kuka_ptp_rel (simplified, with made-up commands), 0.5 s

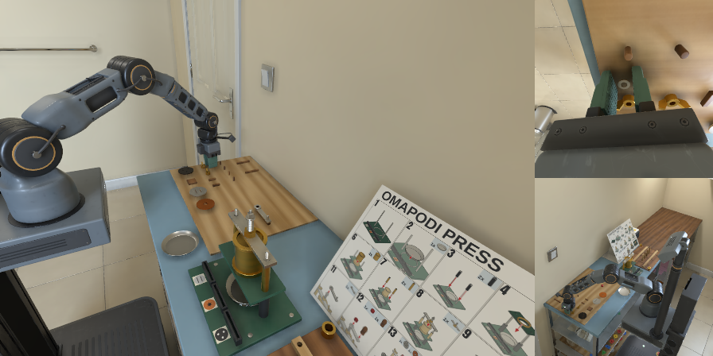R joints -28 61 70 -1 46 21, 570 268 21, 5 1 -100, 14 -99 0, 24. Torso joints 539. Base. Camera 251 -761 557, 44 75 -49, 88 -48 5

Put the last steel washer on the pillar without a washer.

PTP_REL {A1 -0.02, A2 0.03, A3 -0.05, A4 -0.02, A5 0.03, A6 0.03}
GRIP(8.1)
